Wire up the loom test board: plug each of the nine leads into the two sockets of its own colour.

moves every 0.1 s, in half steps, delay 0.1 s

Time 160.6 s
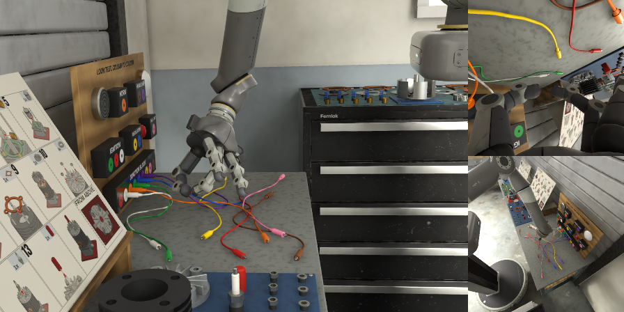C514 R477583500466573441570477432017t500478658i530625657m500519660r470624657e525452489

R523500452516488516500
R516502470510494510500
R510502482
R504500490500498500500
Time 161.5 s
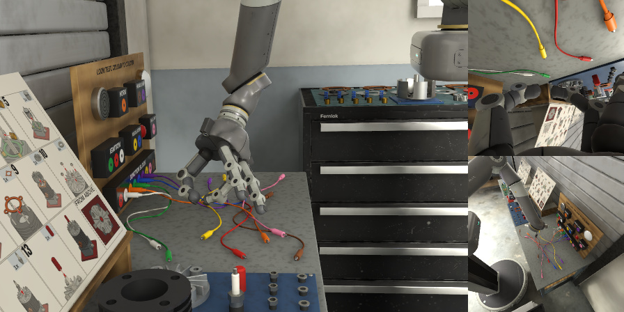C514 R481583492465575444576487436017t500478658i530625657m500519660r470624657e529451481

R504524510496484494500
R506532510498476498500
R506536508500472500500
R504536508500472500500
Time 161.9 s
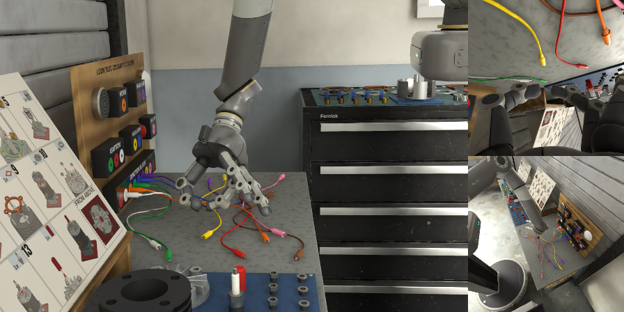C514 R483589493476574438584483448016t500479658i530625657m500519660r470624657e525459485

R504534508500476500500
R504530506500482500500e490542508
R502526502
R502522500500498500500
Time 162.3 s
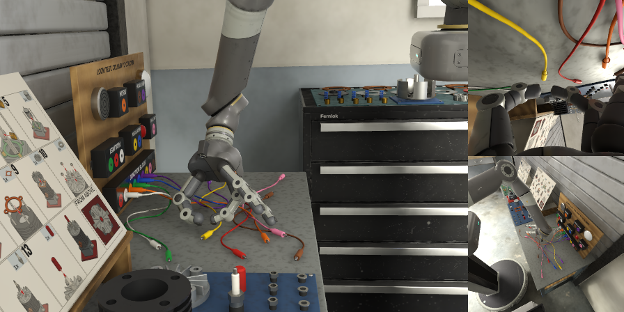C514 R483597495487574435591483462016t500479658i530625657m500519660r470624657e522467488

R502516500
R500510502t500504500m500496500
Rt500505500m500495500
R500502500
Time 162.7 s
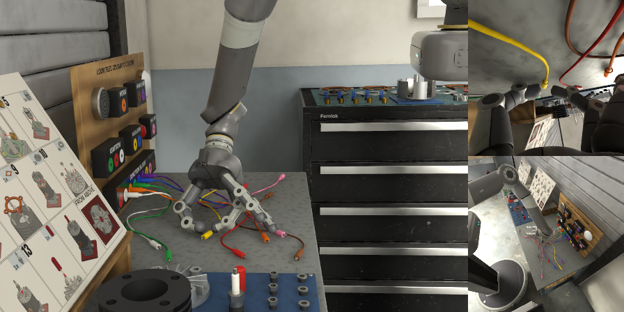C514 R484600495487574434591483463013t500481658i530625657m500517660r470624657e522470488

R500502500t500504500m500495500
Rt500504500m500495500
R500504500502500506500m500495500
R500506500504500508500t500504500m500495500
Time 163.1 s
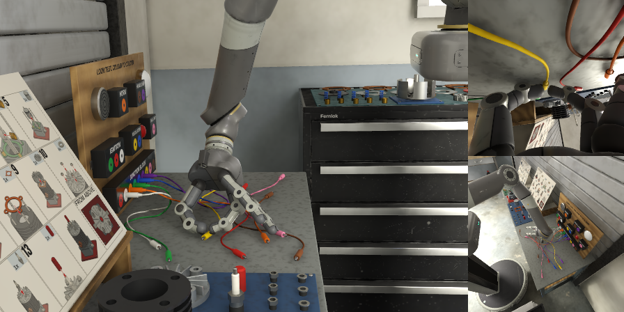C514 R483600495486574435591484462004t500485658i530625657m500512660r470624657e522470488

R502506500504500506500t500507495i500497503m500487492r500497502
Rt500515489i500493506m500474481r500493506
Rt500521483m500465470r500493506
R500502500i500492506r500492506
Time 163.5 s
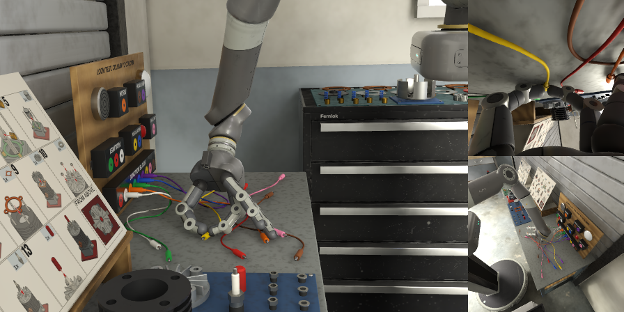C514 R484601495483575436592488462003t500486658i530622659m500512661r470620661e522470487

Rt500523483i500492506m500463469r500492506
Ri500492506r500492506
R500500500i500492506r500492505
R500496500r500492505
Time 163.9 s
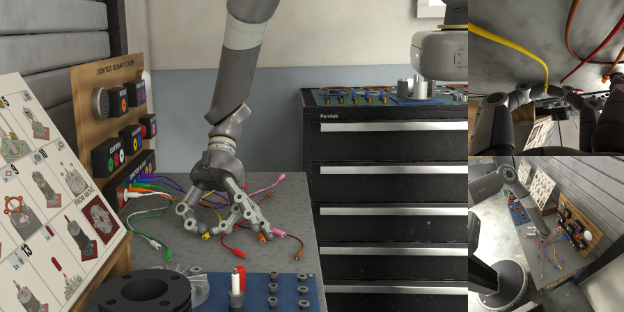C514 R484601495484575436592487462003t500486659i530618662m500512661r470611668e522470487

R498490500i500492506m500464470r500492505
R498484500t500524482i500492505r500492505
R500478500i500492505r500492504
R500474500i500492505r500496502
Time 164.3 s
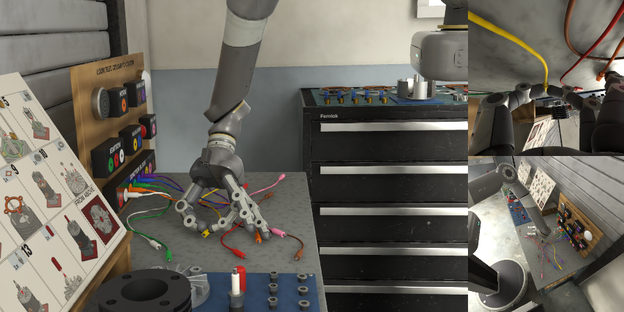C514 R484598495484575436592488462002t500486659i530610668m500511661r470602673e523467486

R500474500i500492505r500497501
R502478500i500492505r500497501
R500488500i500492504
R500496500
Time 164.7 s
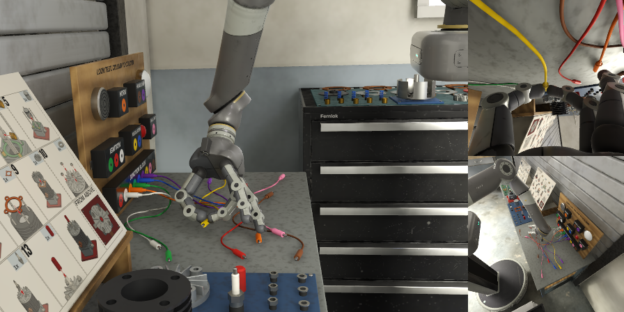C514 R484593495483575436592488462002t500486659i530601674m500511661r470596676e524463486

hold
Ri500497501r500499500
hold
R500494500
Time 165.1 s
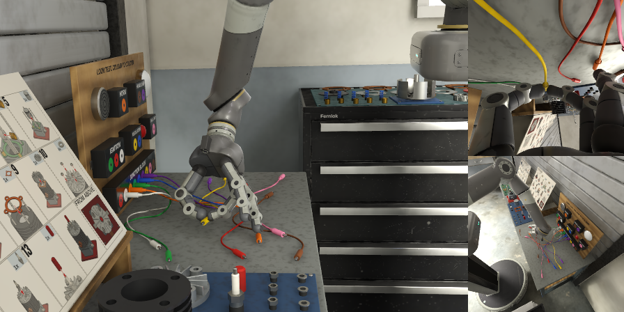C514 R484593495484575436592488462002t500486659i530596676m500511661r470595676e524463486

R498486504498500498500
R494480516496506492500
R488476534492512484500e492494534
R479476552488518478500
